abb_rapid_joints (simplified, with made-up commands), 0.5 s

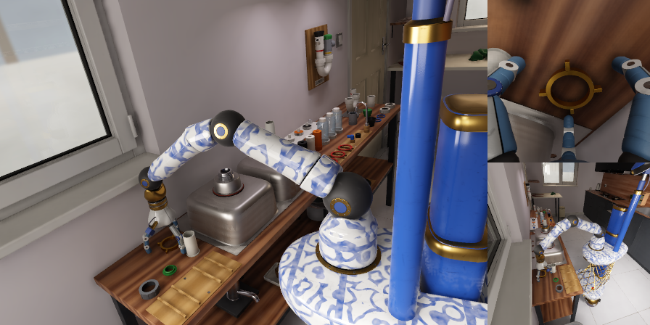R joints 10 57 14 69 -14 55 24, 645 -20 12, 0 1 -100, 95 -31 0, 125, tips 0 -71 147, 61 35 146, -62 35 147. Torso joints 469. Base. Camera -7 677 688, 39 -82 -42, -92 -36 -14
MoveAbsJ [10.2,57.2,14.5,69.0,-14.1,55.4,23.9], v10, fine, tool0;
g_MoveTo 125.4;
Set_thumb [0.0,-70.8,146.9];
Set_index [61.0,34.9,146.3];
Set_middle [-61.7,35.3,146.5];
Set_torso [468.6];
Set_base [0.0,0.0,0.0];

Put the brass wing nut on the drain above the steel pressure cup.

MoveAbsJ [9.8,57.5,13.4,68.3,-12.9,55.6,27.8], v10, fine, tool0;
g_MoveTo 125.3;
Set_thumb [0.0,-71.5,146.8];
Set_index [61.0,34.8,146.2];
Set_middle [-61.5,35.4,146.6];
Set_base [0.2,-0.3,0.0];
